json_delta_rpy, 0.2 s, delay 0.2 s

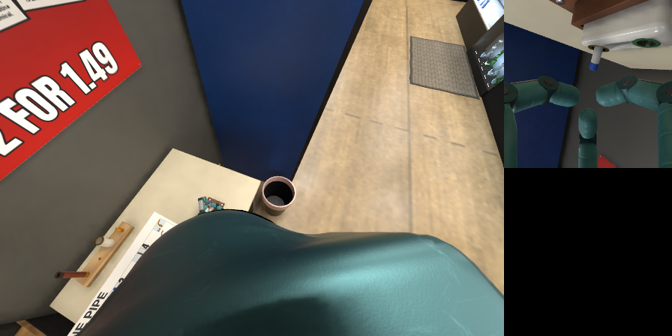R 403 52 104, 85 -19 -49, 35 90 27, 19, tips 0 -18 136, 15 9 136, -15 9 137. Base. Camera 92 -25 856, 46 -19 -87, -38 -93 0

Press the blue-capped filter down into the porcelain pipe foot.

{"arm": {"position": {"x": 0.8, "y": 0.7, "z": 5.1}, "rotation": {"roll": -6.0, "pitch": 8.8, "yaw": 7.0}}}
